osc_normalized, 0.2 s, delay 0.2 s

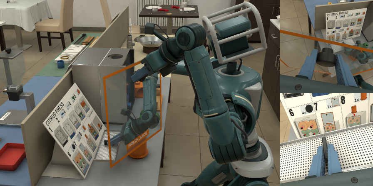R 515 75 882, 82 3 -58, 3 -100 -1, 7. L 343 387 1325, 66 -36 -67, -48 -88 -1, 35. Base. Camera 225 1293 1685, 12 -90 -41, -99 -13 -1

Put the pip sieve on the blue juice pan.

[-0.167, -0.138, 0.101, 0.000, 0.000, 0.000, 1.00, 0.000, 0.000, 0.000, 0.000, 0.000, 0.000, 1.00, 0.000, 0.000, 0.000]
